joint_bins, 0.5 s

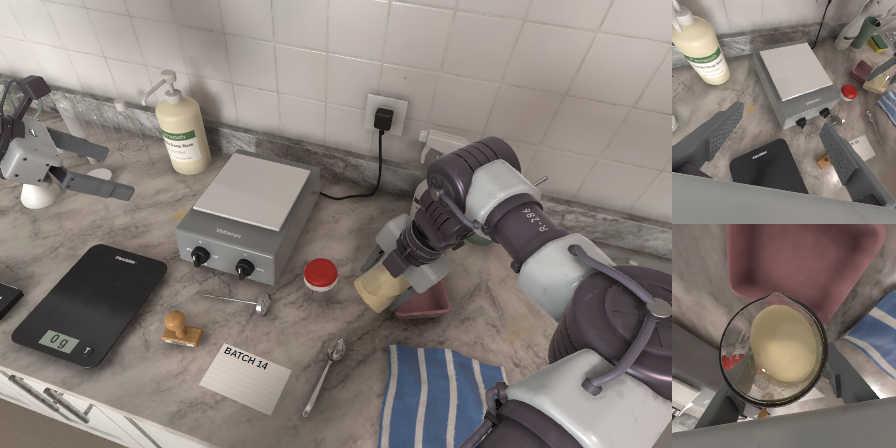R joints 101 40 -104 84 -71 22 -10, 563 -211 70, -1 32 -95, -54 -80 -26, 68. L joints 97 67 -66 128 -72 -1 -60, 521 228 236, 58 -41 -71, -57 -82 0, 104. Torso joints 739. Camera 156 -230 665, 65 17 -74, 29 -96 4

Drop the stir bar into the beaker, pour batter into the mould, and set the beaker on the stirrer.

127 117 111 89 129 177 106 145 129 128 128 128 127 129 129 254 126
